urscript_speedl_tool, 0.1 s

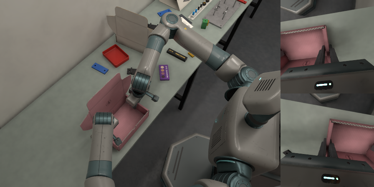R -20 999 520, -11 99 9, -62 0 -79, 9. L -159 997 343, -10 99 10, -61 1 -79, 18. Base. Camera 1825, 1 86 51, 100 -1 0

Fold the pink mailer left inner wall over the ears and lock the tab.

speedl(in_tool([0.000, 0.000, 0.000, 0.00, 0.00, 0.00]), a=5) # right
rq_move(244) # right
speedl(in_tool([0.002, 0.004, -0.003, 0.01, -0.02, -0.07]), a=5) # left
rq_move(238) # left
set_base([0.000, 0.000, 0.00])
